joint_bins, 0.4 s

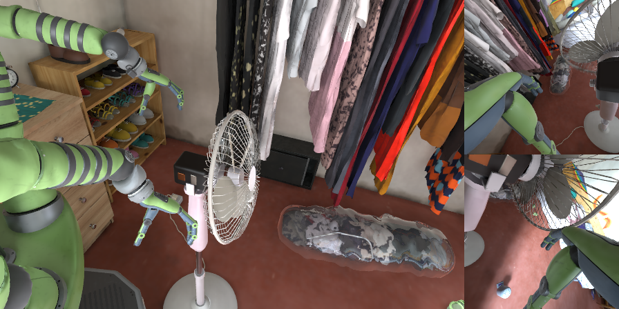R joints -12 5 19 137 -68 61 80, 417 -209 969, -17 -31 -93, 96 -26 -9, 118, tips 15 -28 141, 23 110 144, 6 110 144. L joints -11 -3 8 112 -39 45 34, 533 210 1128, 0 0 -100, -100 0 0, 118, tips 15 27 141, 23 -110 144, 6 -110 144. Torso joints 386. Camera 349 -697 1648, 37 69 -62, 90 -43 5

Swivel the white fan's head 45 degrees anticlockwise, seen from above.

124 144 129 124 121 133 143 255 128 128 128 128 128 128 128 128 128 128 128 128 128 128 128 128 255 128 128 128 128 128 128 128 128 128 128
